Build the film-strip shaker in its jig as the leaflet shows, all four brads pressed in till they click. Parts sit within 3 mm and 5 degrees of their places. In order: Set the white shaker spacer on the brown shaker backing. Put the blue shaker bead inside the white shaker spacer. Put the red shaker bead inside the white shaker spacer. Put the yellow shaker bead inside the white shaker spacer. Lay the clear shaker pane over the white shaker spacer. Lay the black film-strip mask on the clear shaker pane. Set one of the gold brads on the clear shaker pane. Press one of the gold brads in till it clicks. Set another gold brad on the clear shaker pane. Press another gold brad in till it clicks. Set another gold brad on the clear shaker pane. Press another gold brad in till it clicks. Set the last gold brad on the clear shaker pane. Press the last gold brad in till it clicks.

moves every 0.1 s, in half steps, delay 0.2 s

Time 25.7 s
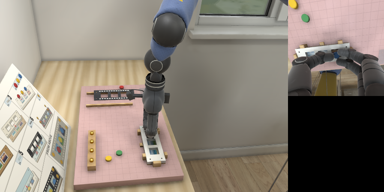C533 R512645422500600500504500600006t500483659i515513661m485511660e554500505

hold
R502500498
hold
hold
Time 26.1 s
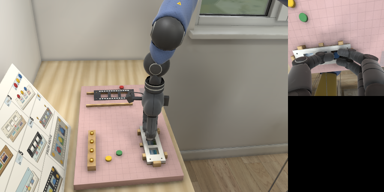C533 R512647422500600500504500600006t500483659i515513661m485511660e553502505

hold
Rt500505497i500494497m500497499
Rt500502499i500498499m500499500
Rt500499500i500501500m500501500
R502496498t500498500i500502500m500502500
R502488498t500496500i500504500m500504500
R502478498t500493500i500508500m500509500
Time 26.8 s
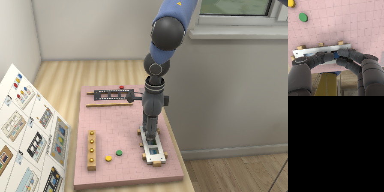C533 R512647422500600500504500600007t500483659i515513661m485511660e553502505

R499468506500502500500t500495500
R493466521500508500500t500498500
R481474558500522500500
R469486594500534500500i500500499
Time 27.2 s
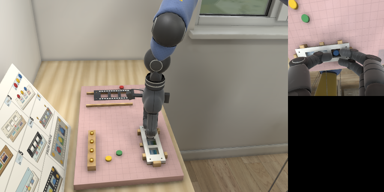C533 R512644423500600500504500600019t500477659i515520661m485519660e555500506

R461494615500540500500
R458498621500542500500e533546586
R459498619502544500500e532548580
R458498621502544500500e532534566
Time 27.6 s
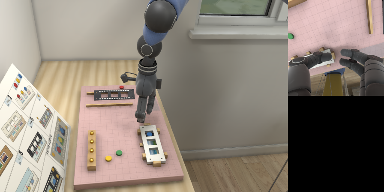C533 R506640441500600500526500596021t500477659i515521660m485521660e561501519

R459494619502542500500e532520554
R461494619502542500500e531518547
R461496619502544500500
R459496615502542502500
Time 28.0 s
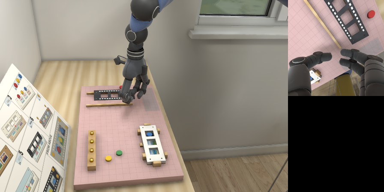C533 R496640467500600499556500583021t500478659i515521660m485521660e569508535

R463500601502536502500
R473506583502530500500
R484510552502520500500
R492512525502510502500
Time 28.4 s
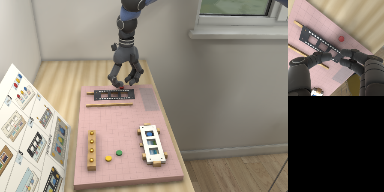C533 R487641492500600499578500562021t500478659i515521660m485521660e575512544

R497506508e495520503
R500500500502500500500e494516501
hold
hold
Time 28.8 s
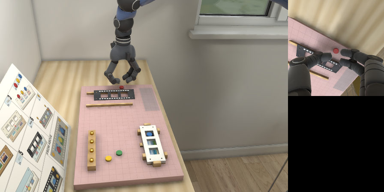C533 R484643500500600500584500554021t500478659i515521660m485521660e576516546

hold
hold
hold
R503506496
R503516496
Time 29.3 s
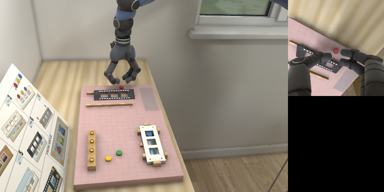C533 R484643500500600500584500555021t500478659i515521660m485521660e575516546

R500524498
R500524498
R502520498
R502512498
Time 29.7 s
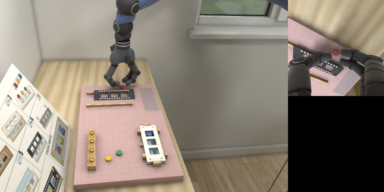C533 R484648500500600500584500555021t500478659i515521660m485521660e574518546

hold
hold
hold
Rt500505500i500495500m500495500
hold
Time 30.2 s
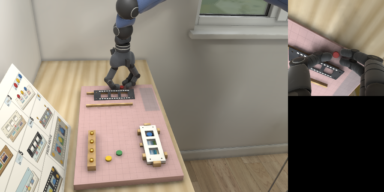C533 R484650500500600500584500555021t500478659i515521660m485521660e574520546

Rt500505500i500495500m500495500
Rt500504500i500495500m500494500
Rt500503500i500495500m500495500
Rt500503500i500495500m500494500
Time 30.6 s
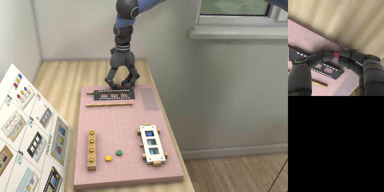C533 R484650500500600500584500555011t500483659i515516660m485516660e574520546

Rt500499500i500495500m500494500
Rt500499499i500494499m500494499
Ri500494499
Rt500505498i500498499m500498498
